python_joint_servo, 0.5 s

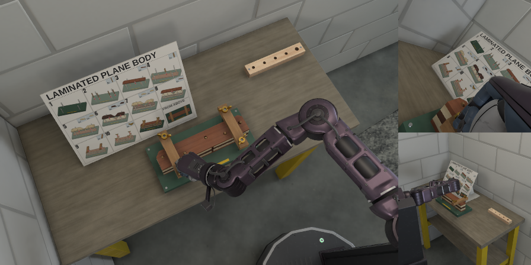R joints 73 74 -94 101 23 -63 100, 517 -446 128, 25 -15 -95, 66 -69 29, 0, tips 18 36 68, 16 32 101, 5 36 63, -9 34 55, -19 33 51. Torso joints 721. Base. Camera 530 -174 1177, -8 -34 -94, -98 19 1
arm.servo_j([1.275, 1.300, -1.648, 1.764, 0.398, -1.100, 1.747])
arm.gripper.move(0.000)
arm.move_thumb(0.018, 0.036, 0.068)
arm.move_index(0.016, 0.032, 0.101)
arm.move_middle(0.005, 0.036, 0.063)
arm.move_ring(-0.009, 0.034, 0.055)
arm.move_little(-0.019, 0.033, 0.051)
torso.move(0.721)
base.move(0.000, 0.000, 0.000)

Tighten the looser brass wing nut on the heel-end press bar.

arm.servo_j([1.273, 1.241, -1.644, 1.662, 0.412, -1.062, 1.727])
arm.move_thumb(0.018, 0.037, 0.068)
arm.move_index(0.011, 0.062, 0.108)
arm.move_middle(0.005, 0.036, 0.062)
base.move(0.000, 0.000, -0.001)
